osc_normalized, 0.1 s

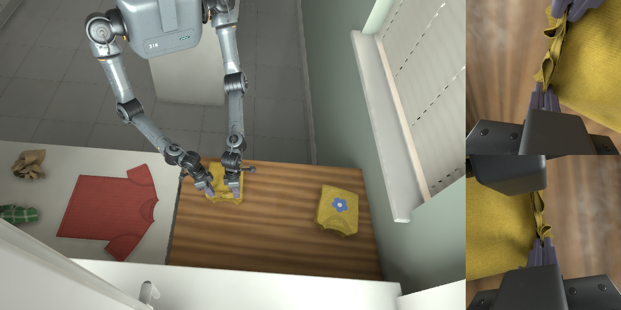R 597 -38 820, 44 25 -86, 85 -43 31, 4. L 651 65 822, 36 1 -93, -85 43 -32, 5. Base. Camera 1151 -260 2093, -47 27 -84, 43 90 5

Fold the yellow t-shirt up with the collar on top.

[-0.001, 0.000, -0.003, 0.000, 0.000, 0.000, 0.98, 0.002, 0.001, -0.002, 0.004, 0.008, 0.000, 0.91, 0.000, 0.000, 0.000]
